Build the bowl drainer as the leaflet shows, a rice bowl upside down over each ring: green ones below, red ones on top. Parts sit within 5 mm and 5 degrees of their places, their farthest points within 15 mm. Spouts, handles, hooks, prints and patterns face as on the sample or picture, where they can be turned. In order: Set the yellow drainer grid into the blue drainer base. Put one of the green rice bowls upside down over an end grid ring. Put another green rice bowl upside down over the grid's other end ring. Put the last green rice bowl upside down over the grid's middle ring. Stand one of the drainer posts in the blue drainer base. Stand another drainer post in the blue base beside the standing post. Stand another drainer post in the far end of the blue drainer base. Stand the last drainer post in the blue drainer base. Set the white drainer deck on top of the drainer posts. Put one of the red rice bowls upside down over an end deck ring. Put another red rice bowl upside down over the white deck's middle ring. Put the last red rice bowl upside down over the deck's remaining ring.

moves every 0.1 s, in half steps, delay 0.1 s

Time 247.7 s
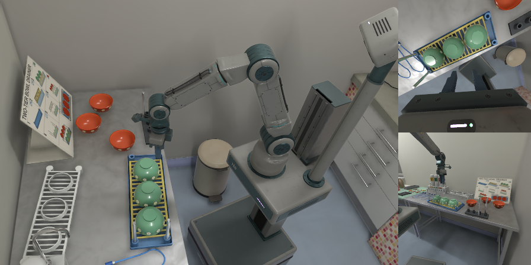C546 R493752463504600499519500598036e566649470

R488512629502518500500
R486514630502520500500
R484516630502520502500
R484518630500520502500
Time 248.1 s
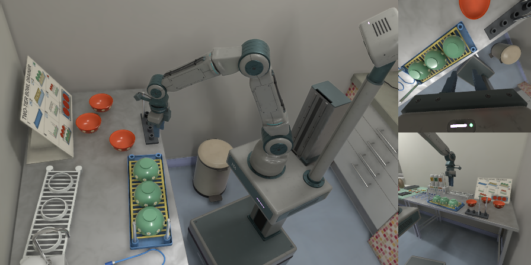C546 R490755491504600498532500595036e562651479

R482516626500522502500
R478516627502522502500
R475518625502522502500
R475520625502524502500
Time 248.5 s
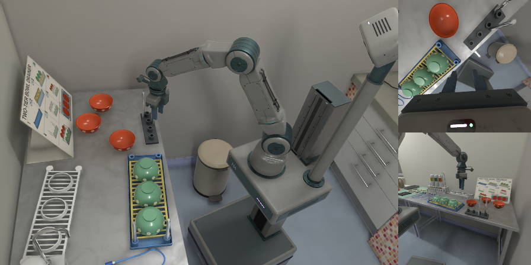C546 R486758519503600498547500588036e554657488

R473520622502524502500
R474518614503524504500
R476514591503520504500
R484510565502514502500
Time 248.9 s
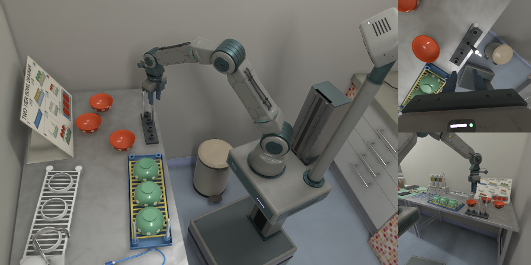C546 R481762542502600499560500580036e545667500

R490506540502508502500
R493504521502504502500
hold
hold
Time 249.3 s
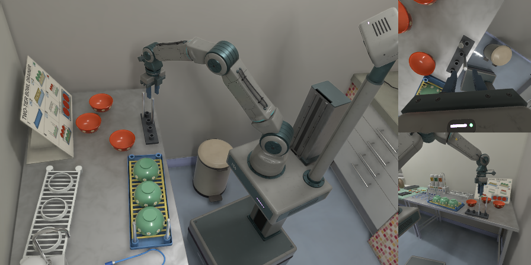C546 R478764555500600500567500574036e542672505

R500500500500500500500
hold
hold
hold
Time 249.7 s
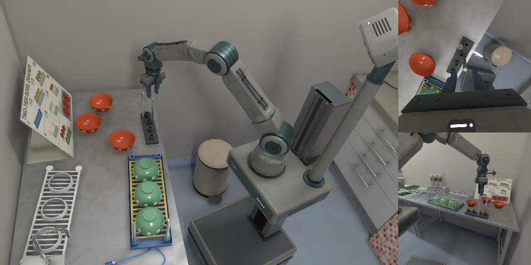C546 R478764555500600500568500574036e542672505

R500512498
R500528500
R500544500
R500554500
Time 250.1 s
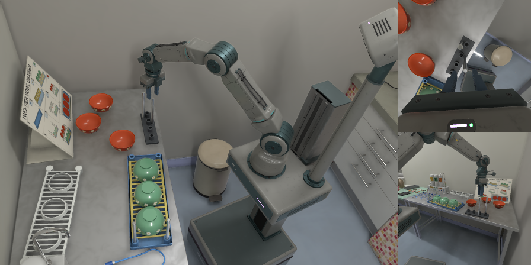C546 R478767555500600500568500574036e541673506

R502560500
R502560500
R500546500
R500534500
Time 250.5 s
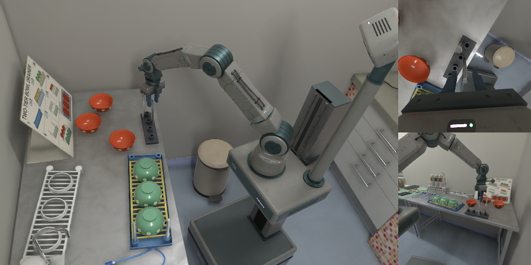C546 R478779555500600500568500574036e537678508

R500518500
hold
hold
R500498500500500500464
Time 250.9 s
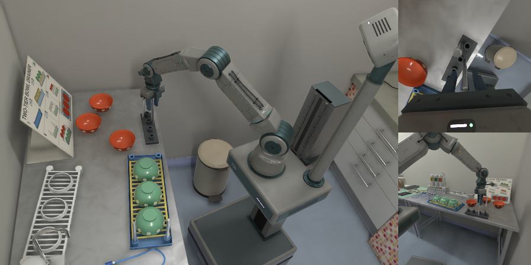C546 R478784555500600500568500574036e536680508

hold
hold
hold
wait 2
R500486500
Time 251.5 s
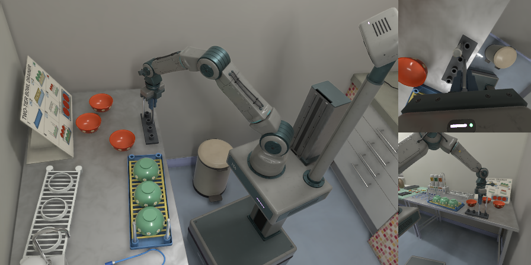C546 R478784555500600500568500574011e536680508

R500470498
R499450496
R498438488500498500500
R490444461500494500500
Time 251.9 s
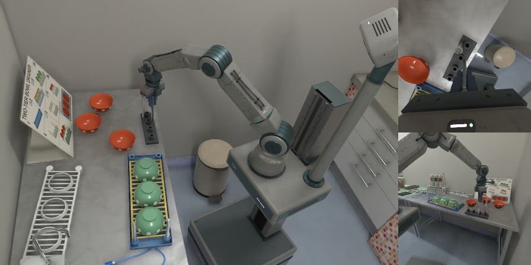C546 R478778555500600500568500574011e538677507

R480460428500488500500
R469476398500482500500
R467484380500480500500
R466490374500480500500
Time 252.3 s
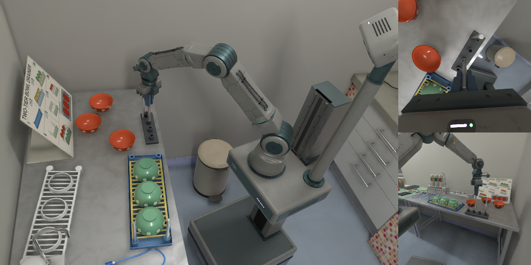C546 R474769541500600500561500579011e540671499

R463494370498480500500
R461494372498480498500
R462496378500480498500
R467502394500482500500
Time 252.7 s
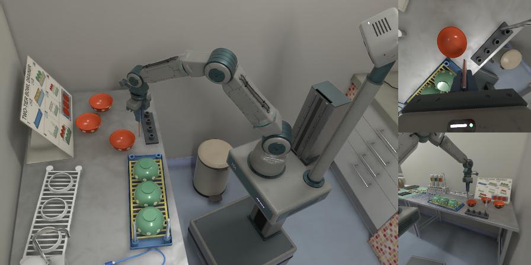C546 R466767514500600500548500587011e539669487

R475508419500484502500
R485520454
R492532477498496500500
R496530490
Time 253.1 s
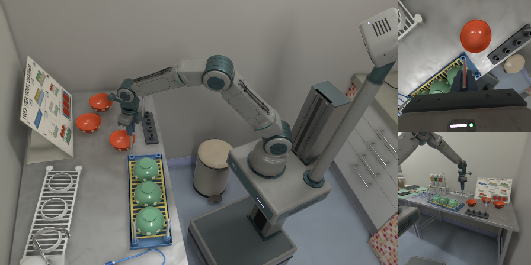C546 R460768496500600500539500592011e537670479

R500518498
R500508502
hold
R500500500
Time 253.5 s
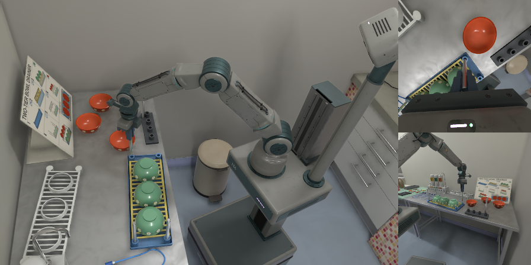C546 R460774495500600499538501593011e535672480

hold
hold
hold
R500510500
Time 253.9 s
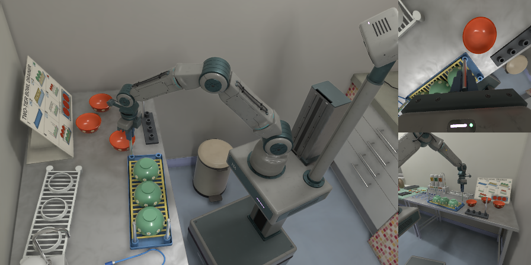C546 R460774495500600499538501592011e535672480

R502522500502500500500
R502528500
R502526500
R502524500
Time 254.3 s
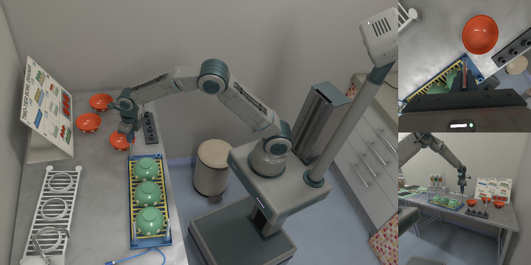C546 R460778495500600500538500592011e533674479

R502526500
R500530500
R500534500
R500534500
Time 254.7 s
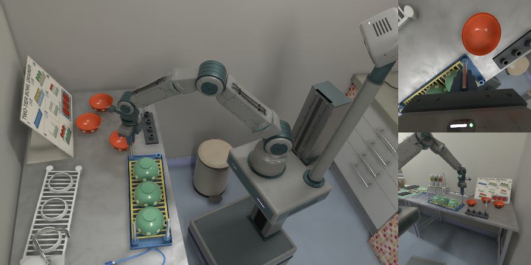C546 R460783495500600500538500592011e532675479

R500534500
R500532500
R500530500
R500532500
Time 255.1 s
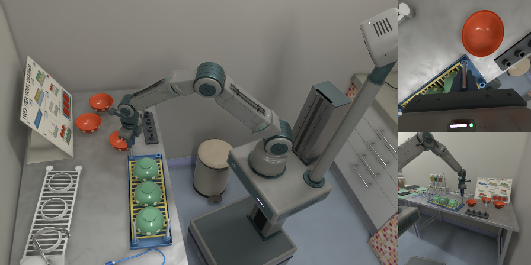C546 R460786495500600500538500592011e530678480

R500530500
R500518498
R500506498
R500504500
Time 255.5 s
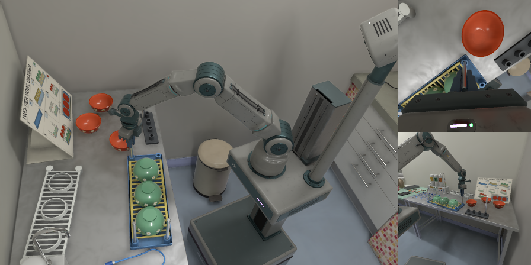C546 R460786495500600500538500592011e530678480

hold
hold
R500504500500500500525
hold
hold
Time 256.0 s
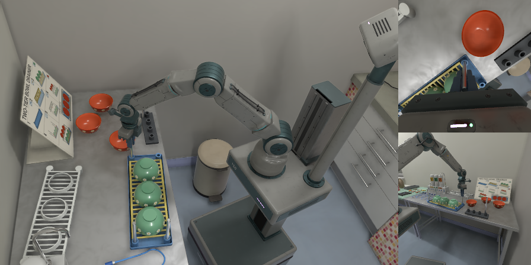C546 R460786495500600500538500592011e530677480

hold
hold
hold
R500488500
R500470500
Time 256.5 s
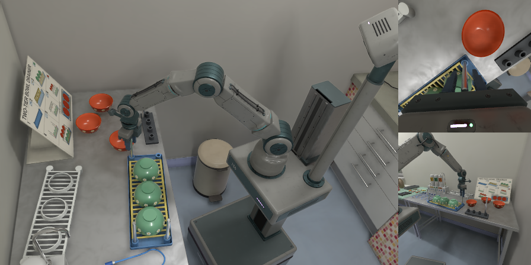C546 R460786495500600500538500592036e530677480

R500446500
R500426500
R500408500
R501406506
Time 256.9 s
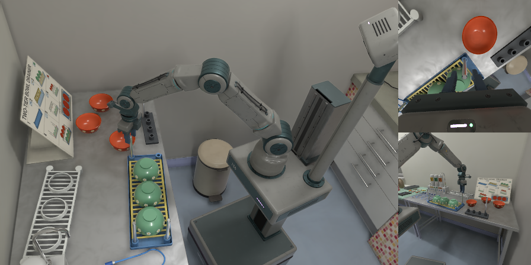C546 R460773495500600500538500592036e534673479

R503430530500504500500
R504462562500506498500
R501478605498506498500
R499480636500506500500
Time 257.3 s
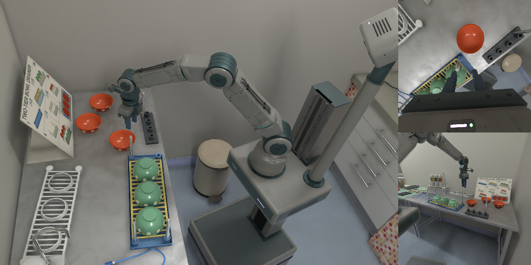C546 R461760501500600500540500592036e539668481

R502484641500506500500
R504492629500506500500
R507504622
R511512622500504500500
